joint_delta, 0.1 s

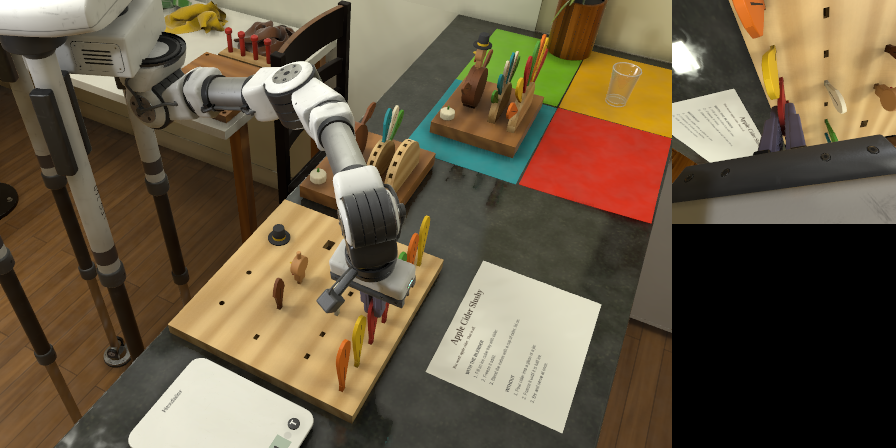R joints 21 110 100 53 76 104 41, 699 -444 109, 8 19 -98, -92 39 0, 5. Torso joints 688. Base. Camera 691 -1056 844, -6 73 -68, 99 10 2

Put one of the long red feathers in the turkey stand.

R503505498493499506504495 B500500500
